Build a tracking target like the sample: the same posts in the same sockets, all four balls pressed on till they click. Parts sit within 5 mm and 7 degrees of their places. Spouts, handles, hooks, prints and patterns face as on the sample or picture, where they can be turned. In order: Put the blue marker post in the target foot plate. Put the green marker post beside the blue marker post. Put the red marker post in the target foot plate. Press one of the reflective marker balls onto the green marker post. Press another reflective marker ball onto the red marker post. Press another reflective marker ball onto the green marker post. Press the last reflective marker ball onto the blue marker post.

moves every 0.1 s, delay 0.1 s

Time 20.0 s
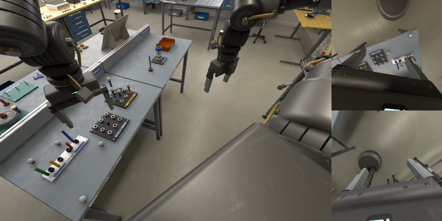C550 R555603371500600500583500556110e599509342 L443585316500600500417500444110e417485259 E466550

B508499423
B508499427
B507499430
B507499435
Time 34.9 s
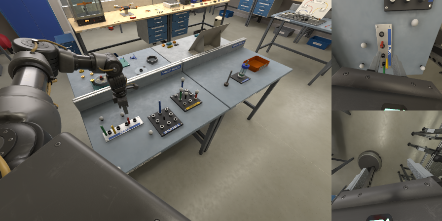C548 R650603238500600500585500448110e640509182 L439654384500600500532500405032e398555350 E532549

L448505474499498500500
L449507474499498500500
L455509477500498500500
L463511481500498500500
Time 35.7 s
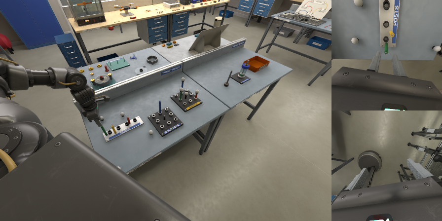C548 R650603238500600500585500448110e641509182 L407660368500600500537500407032e374556330 E532549

L500500500
hold
hold
L500509500
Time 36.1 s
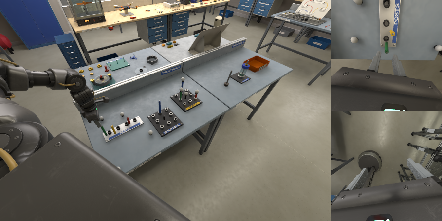C548 R650603238500600500585500448110e640509182 L406661367500600500537500407032e374556329 E532549

L500518500
L500527500
L500529501e512506513
L500524500
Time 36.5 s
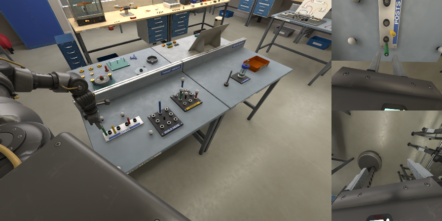C548 R650603238500600500585500448110e640509182 L406667367500600500537500407032e376558332 E532549

L500516500
L500508499
hold
hold
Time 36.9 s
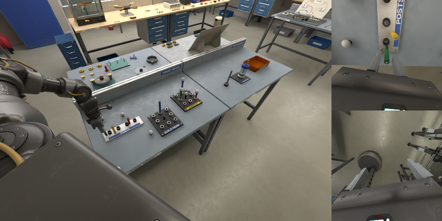C548 R650603238500600500585500448110e640509182 L406675367500600500537500407032e379560335 E532549

L500499500500500500468
hold
hold
hold
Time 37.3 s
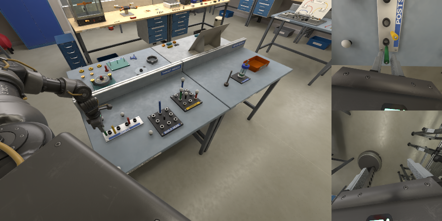C548 R650603238500600500585500448110e640509182 L406675367500600500537500407016e379560335 E532549

hold
hold
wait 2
L500490500
L500477500
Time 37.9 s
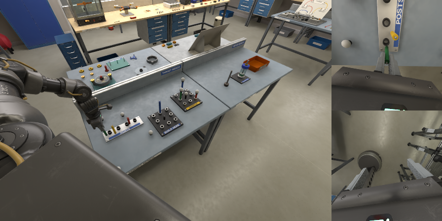C548 R650603238500600500585500448110e640509182 L406674367500600500537500407012e379560335 E532549

L502461501
L506450501
L514446504500499500500
L523449506
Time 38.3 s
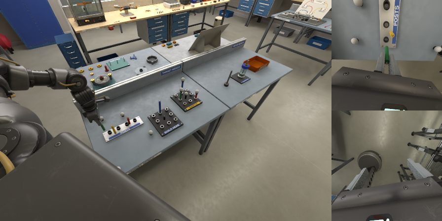C548 R650603238500600500585500448110e641509182 L408658368501600500537500407012e374556330 E532549

L537459511499498501500
L548472514499498501500
L554488516499498501500
L557499517500497500500
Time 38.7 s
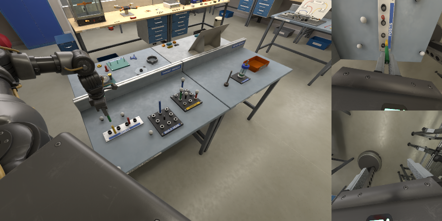C548 R650603238500600500585500448110e641509182 L423643372500600500540500408012e378553335 E532549

L556508516e544499536
L556512516500497499500
L555513516
L556514516500497500500
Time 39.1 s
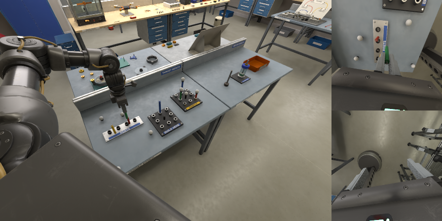C548 R650603238500600500585500448110e640509182 L446646379500600500543500410012e396552349 E532549

L556515516501497500500
L556516516
L554517516501498500500
L551518515500498500500
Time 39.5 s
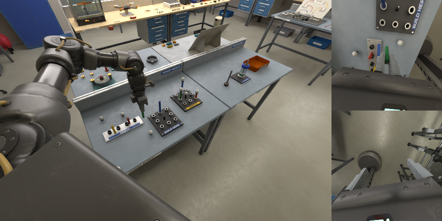C548 R650603238500600500585500448110e640509182 L468653386500600500546500411012e417556359 E532549

L542518512
L532517509500499499500
L519514505
L509510503
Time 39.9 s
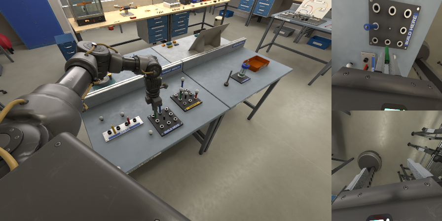C548 R650603238500600500585500448110e640509182 L484660390500600499548499412012e437562363 E532549

L502506501501500500500
hold
hold
hold
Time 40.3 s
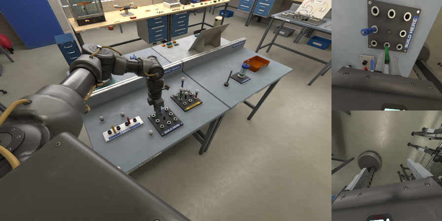C548 R650603238500600500585500448110e640509182 L485662391500600500548500412012e440564363 E532549

hold
L501507500
L501513500
L500516500
L499514501
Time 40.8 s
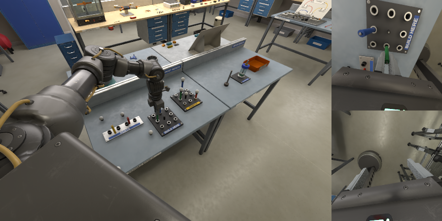C548 R650603238500600500585500448110e640509182 L486665391500600500548500412012e441565363 E532549

L499514500
L500514500
L500515500
L500515500
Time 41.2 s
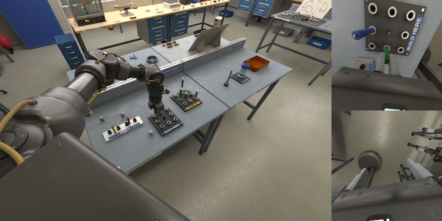C548 R650603238500600500585500448110e640509182 L486671391500600500548500412012e442569362 E532549

L500511500
hold
hold
L500500500
hold
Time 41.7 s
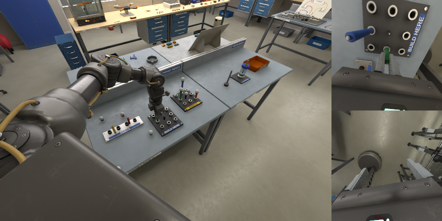C548 R650603238500600500585500448110e640509182 L486673391500600500548500412012e444571362 E532549

hold
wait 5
L500500500500500500512
hold
hold
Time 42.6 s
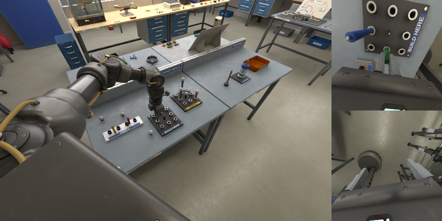C548 R650603238500600500585500448110e640509182 L486673391500600500548500412012e444571362 E532549

hold
hold
L500495500
L499488500
